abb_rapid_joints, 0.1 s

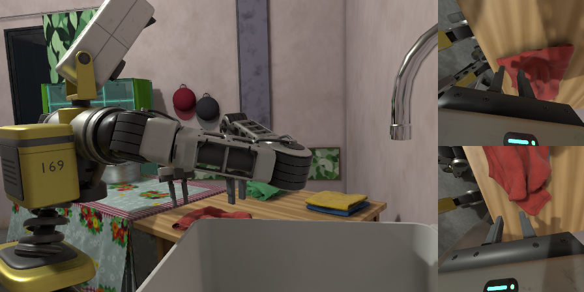R joints 69 49 -65 121 -100 97 -24, 389 -165 133, 8 10 -99, 100 1 8, 34. L joints 66 38 -72 113 80 -88 -42, 377 79 81, -5 -22 -97, 92 -39 4, 28. Torso joints 307. Base. Camera -324 -832 400, 69 71 -12, 71 -70 -5
T_ROB_R: MoveAbsJ [68.7,49.5,-65.0,120.8,-99.8,97.0,-23.7], vmax, fine, tool0;
T_ROB_R: g_MoveTo 33.7;
T_ROB_L: MoveAbsJ [65.6,37.5,-72.3,113.1,80.0,-88.4,-41.5], vmax, fine, tool0;
T_ROB_L: g_MoveTo 27.8;
Set_torso [306.7];
Set_base [0.0,0.0,0.0];

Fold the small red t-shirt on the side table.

T_ROB_R: MoveAbsJ [67.6,47.5,-66.4,119.2,-101.7,96.3,-23.1], vmax, fine, tool0;
T_ROB_L: MoveAbsJ [65.4,36.8,-73.2,116.4,76.5,-89.7,-29.7], vmax, fine, tool0;
